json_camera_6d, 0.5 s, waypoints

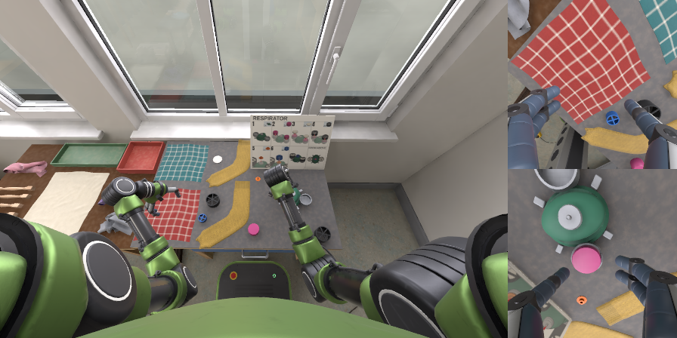R 115 96 886, 0 54 84, -48 74 -48, 66, tips 0 -42 145, 12 41 147, -12 41 147. L -380 151 792, 0 54 84, 71 -59 38, 93, tips 0 56 145, 12 -54 146, -12 -54 146. Base. Head 0 57. Camera 1633, 0 -54 -84
{"right": {"position": [0.115, 0.096, 0.886], "rotation": [0.879, 0.403, -0.255, -0.477, 0.739, -0.477], "gripper": 0.066, "thumb": [0.000, -0.042, 0.145], "index": [0.012, 0.041, 0.147], "middle": [-0.012, 0.041, 0.147]}, "left": {"position": [-0.380, 0.151, 0.792], "rotation": [-0.706, -0.597, 0.381, 0.708, -0.592, 0.384], "gripper": 0.093, "thumb": [0.000, 0.056, 0.145], "index": [0.012, -0.054, 0.146], "middle": [-0.012, -0.054, 0.146]}, "base": [0.000, 0.000, 0.000], "head": [0.002, 0.999]}

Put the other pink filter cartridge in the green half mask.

{"right": {"position": [0.007, 0.239, 0.801], "rotation": [0.879, 0.401, -0.256, -0.476, 0.741, -0.473], "gripper": 0.066, "thumb": [0.000, -0.042, 0.145], "index": [0.012, 0.041, 0.147], "middle": [-0.012, 0.041, 0.147]}, "left": {"position": [-0.380, 0.152, 0.792], "rotation": [-0.706, -0.597, 0.381, 0.708, -0.592, 0.384], "gripper": 0.093, "thumb": [0.000, 0.056, 0.145], "index": [0.012, -0.055, 0.146], "middle": [-0.012, -0.055, 0.146]}, "base": [0.000, 0.000, 0.000], "head": [0.002, 0.999]}
